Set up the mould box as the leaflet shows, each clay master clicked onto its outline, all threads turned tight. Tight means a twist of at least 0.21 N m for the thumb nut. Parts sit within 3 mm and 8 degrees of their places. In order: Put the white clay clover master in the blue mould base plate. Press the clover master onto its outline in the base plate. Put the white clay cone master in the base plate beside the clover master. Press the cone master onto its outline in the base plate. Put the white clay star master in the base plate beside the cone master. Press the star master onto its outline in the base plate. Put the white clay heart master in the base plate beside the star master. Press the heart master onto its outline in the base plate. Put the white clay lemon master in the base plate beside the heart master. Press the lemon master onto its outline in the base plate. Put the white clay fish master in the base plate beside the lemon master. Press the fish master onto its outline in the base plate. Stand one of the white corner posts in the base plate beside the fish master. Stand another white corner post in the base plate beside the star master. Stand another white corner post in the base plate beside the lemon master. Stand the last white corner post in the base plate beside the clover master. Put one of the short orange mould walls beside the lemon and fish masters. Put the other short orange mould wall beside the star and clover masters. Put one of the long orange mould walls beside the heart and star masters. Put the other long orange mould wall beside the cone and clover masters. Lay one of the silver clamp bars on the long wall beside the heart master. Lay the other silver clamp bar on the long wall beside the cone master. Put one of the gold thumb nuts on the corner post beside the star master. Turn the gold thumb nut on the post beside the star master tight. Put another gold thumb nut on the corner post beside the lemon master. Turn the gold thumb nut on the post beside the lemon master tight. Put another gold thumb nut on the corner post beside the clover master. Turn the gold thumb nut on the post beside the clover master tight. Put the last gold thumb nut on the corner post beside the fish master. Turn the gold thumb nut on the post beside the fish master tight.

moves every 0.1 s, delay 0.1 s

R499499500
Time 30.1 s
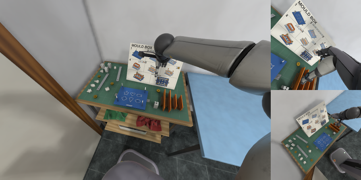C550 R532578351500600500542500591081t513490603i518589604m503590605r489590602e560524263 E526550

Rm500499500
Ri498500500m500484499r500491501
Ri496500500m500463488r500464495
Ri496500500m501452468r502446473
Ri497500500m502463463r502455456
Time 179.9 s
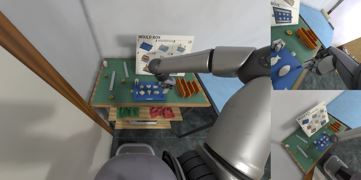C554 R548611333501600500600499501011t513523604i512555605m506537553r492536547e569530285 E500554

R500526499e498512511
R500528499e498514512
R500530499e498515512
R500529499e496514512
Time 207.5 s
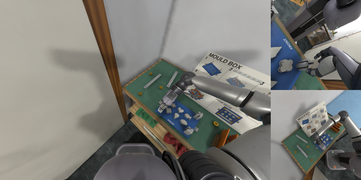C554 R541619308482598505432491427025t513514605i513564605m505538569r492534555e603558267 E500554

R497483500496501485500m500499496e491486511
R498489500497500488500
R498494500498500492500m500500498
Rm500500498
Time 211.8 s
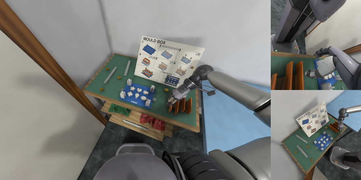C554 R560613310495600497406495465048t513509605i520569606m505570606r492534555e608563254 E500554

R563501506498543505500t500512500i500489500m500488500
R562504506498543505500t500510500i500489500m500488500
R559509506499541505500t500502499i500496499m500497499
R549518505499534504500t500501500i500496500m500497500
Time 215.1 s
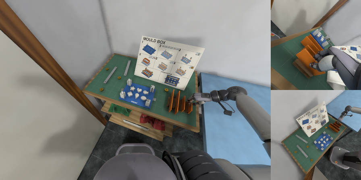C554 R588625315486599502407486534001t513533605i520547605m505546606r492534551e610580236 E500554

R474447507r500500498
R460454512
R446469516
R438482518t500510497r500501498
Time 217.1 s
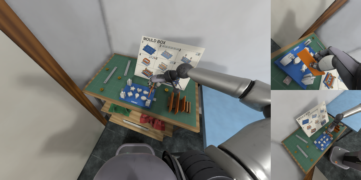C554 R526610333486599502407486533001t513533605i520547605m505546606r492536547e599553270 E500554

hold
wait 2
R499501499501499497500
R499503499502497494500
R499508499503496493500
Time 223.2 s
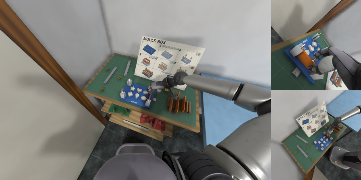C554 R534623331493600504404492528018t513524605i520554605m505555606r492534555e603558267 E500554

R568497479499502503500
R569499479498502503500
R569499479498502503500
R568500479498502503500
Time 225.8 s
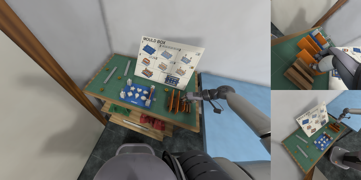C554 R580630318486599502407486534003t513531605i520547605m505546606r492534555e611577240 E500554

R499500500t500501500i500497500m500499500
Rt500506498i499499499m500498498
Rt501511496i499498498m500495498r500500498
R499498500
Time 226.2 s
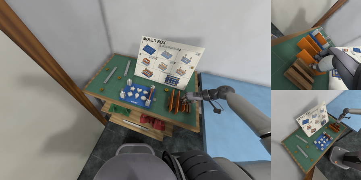C554 R580631318486599502407486534002t513532604i520546605m505546605r492534555e611577240 E500554

R499489500t501509497i499496498r500500497
R498476500m499495498
R495459501r500500498
R489448503r500500498
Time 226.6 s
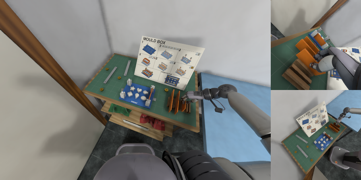C554 R579625318486599502407486534001t513532604i520546605m505546605r492534552e610577239 E500554

R474447508
R459455513r500500498
R445469517
R437482520r500501498
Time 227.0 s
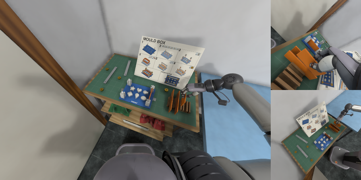C554 R569610321487599502407487534001t513532604i520546605m505546605r492534550e610573243 E500554

R432492521
R431497522e489468542
R430499522
R430500522r500501499
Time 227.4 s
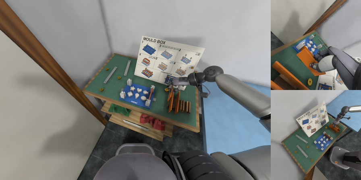C554 R548608328487599502407487534001t513532604i520546605m505546605r492535548e608562255 E500554

R429500521
R430500521
R430500522
R430501522
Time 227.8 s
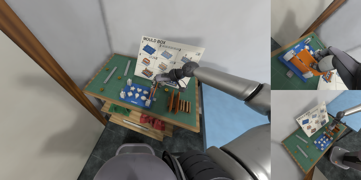C554 R527608334487599501407487534001t513532604i520546605m505545605r492535547e599552271 E500554

R429500522
R430500522
R431500522e451491543
R433500521
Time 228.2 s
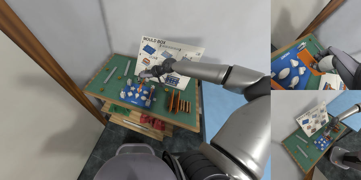C554 R505608341487599501407487534001t513532604i520546605m505545605r492536547e584547285 E500554

R439502518
R447503515
R461503511
R474503507
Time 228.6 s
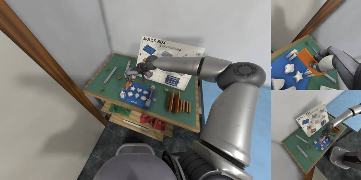C554 R488609346486599501407487534001t513532604i520546605m505545605r492536547e570546295 E500554

R485503504
R492502502
R495501501
hold
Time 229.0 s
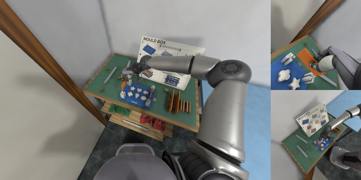C554 R484610348486599502407486534001t513532604i520546605m505545605r492536547e567547296 E500554

R498500500
hold
R499500499
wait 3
R498504499501497497500
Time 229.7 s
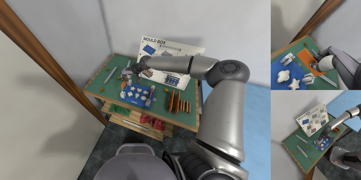C554 R484611348486599502407486534001t513532604i520546605m505545605r492536547e567547297 E500554

R498509499502494495500
R498513499502494495500
R498513500
R499511500
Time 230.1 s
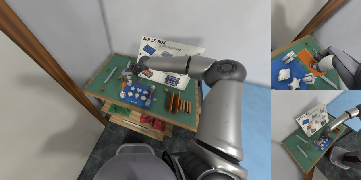C554 R484613348490599503405490529001t513532604i520546605m505545605r492536547e565548298 E500554

R499508500
R499505499
R499503499
hold
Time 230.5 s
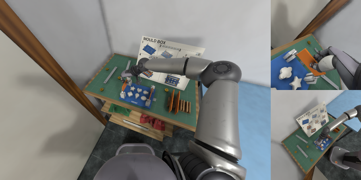C554 R484616348491600503405490528001t513532604i520546605m505545605r492536547e564549298 E500554

hold
hold
hold
R500500499t500508498i499496499r500501499
R500501499
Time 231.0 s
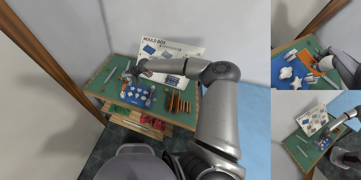C554 R484617348491600503405490528001t513532604i520546605m505545605r492536547e564549298 E500554

R500502499
R499502499500500499500
R499503499
R499505499
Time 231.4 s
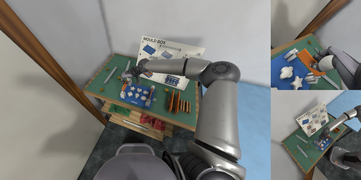C554 R484617348491600503404491528001t513532605i520546605m505545605r492536547e564549299 E500554

R499506499
R500506499
hold
R499502500
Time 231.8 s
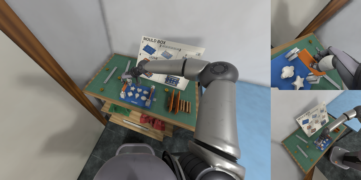C554 R484619348492600503404491528001t513532605i520546605m505545605r492536547e564550299 E500554

hold
hold
R499499499
hold
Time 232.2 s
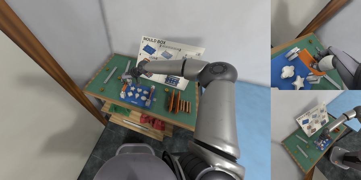C554 R484620348491600503404491528001t513532605i520546605m505545605r492536547e564550299 E500554

hold
hold
R500507499
R500515500499501501500
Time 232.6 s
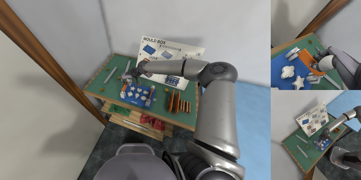C554 R484620348491600503404491528001t513532605i520546605m505545605r492536547e564551299 E500554

R500522500
R499524500
R499521499499500500500
R499516499
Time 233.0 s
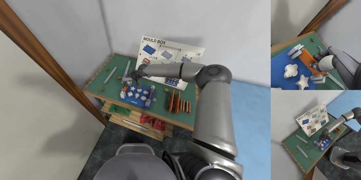C554 R484627348491600502405490529001t513532605i520546605m505545605r492536547e563555300 E500554

hold
R500504499
hold
hold
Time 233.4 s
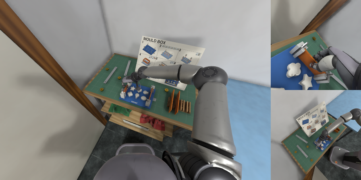C554 R484630348491600501405491529001t513532605i520546605m505545605r492536547e563556301 E500554

R499500499
hold
hold
Rt500504498i500498499m500498499
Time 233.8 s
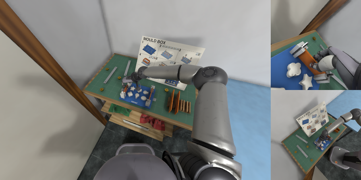C554 R484630348491600501405491529001t513532605i520546605m505545605r492536547e563556301 E500554

Rt501500500i500500501m500499500
Rt500498500i500502500m500502500
Rt500497500i500503500m500503500
Rt500496500i500504499m500504500
Rt500493500i500507500m500508500r500499502
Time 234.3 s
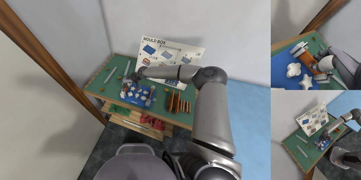C554 R484630348491600501405491529006t513530605i520548605m505548605r492536547e563556301 E500554

Rt500495500r500499504
Rr500499505
Rr500499505
Rr500499504
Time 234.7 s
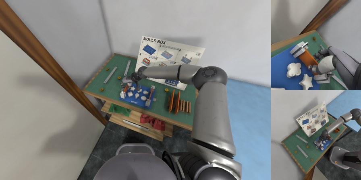C554 R484630348491600501405491529018t512524605i520554606m505555605r492535551e563556301 E500554

Rr500499504
hold
R500492499
R500482499
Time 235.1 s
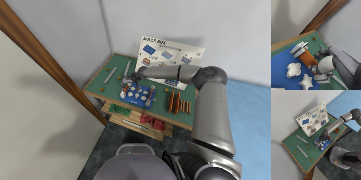C554 R484630348491600501405491529018t513524605i520555606m505555605r492534555e563556301 E500554

R507473497
R522469492
R539473487500501501500
R553481482
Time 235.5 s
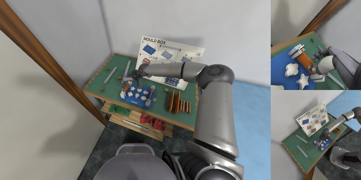C554 R488622347491600502405491529018t513524605i520555606m505555605r492534555e569551297 E500554

R561489479500501501500e555501466
R565495477500501501500
R566498477
R566499477
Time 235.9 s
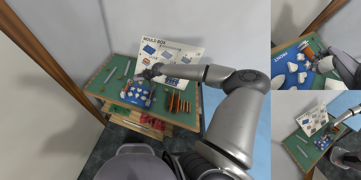C554 R507618341489599502405489530018t513524605i520555606m505555605r492534555e586552286 E500554

R566499477499501501500
R566499477
R566500477500501501500
R566500477
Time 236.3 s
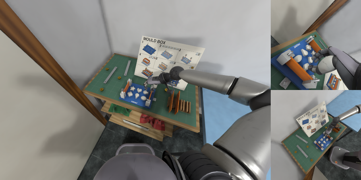C554 R528618334488599502406488531018t513524605i520555606m505555605r492534555e600557271 E500554

R566500477500501501500
R566499477
R566500477
R564501478
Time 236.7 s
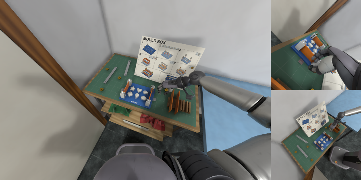C554 R549618328487599503406487532018t513524605i520555606m505555605r492534555e608565254 E500554

R558504480499501500500
R549507484
R536509488
R521509493500500500500
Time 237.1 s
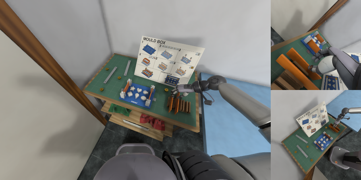C554 R567620322486599502407486533018t513524605i520555606m505555605r492534555e610573244 E500554

R510508497500500500500
R503507499
hold
R499503500
